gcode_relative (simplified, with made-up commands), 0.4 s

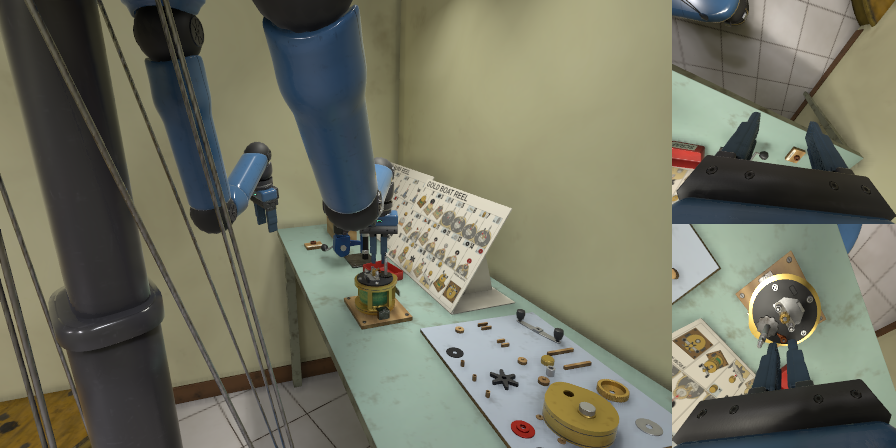R 506 121 133, 0 0 -100, -71 70 0, 14. L 390 504 163, 11 10 -99, 2 99 10, 64. Base. Camera -166 -581 527, 58 76 -30, 79 -61 -3

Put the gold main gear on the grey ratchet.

T1 G91 G1 X0.2 Y-1.7 Z39.0
